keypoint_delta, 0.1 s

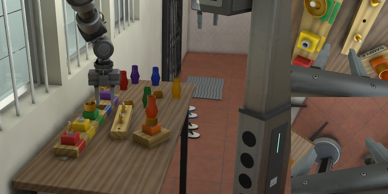R 321 453 2158, 0 100 0, 76 0 65, 110. L -152 583 1422, 0 100 0, 100 0 3, 42. Base. Camera 1511, 0 37 93, 100 1 0

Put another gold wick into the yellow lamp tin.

R500500500 L540514513491500508513501494 B500500500
